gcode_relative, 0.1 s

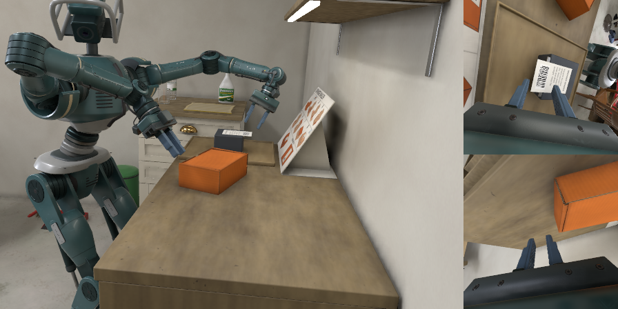R 483 -170 130, 69 1 -72, -1 100 0, 22. L 502 362 125, -29 -38 -88, -86 -31 42, 46. Base. Camera 1063 -1116 449, -38 88 -28, 91 41 5

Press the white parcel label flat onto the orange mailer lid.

T2 G91 G1 X-3.5 Y-3.9 Z-9.0
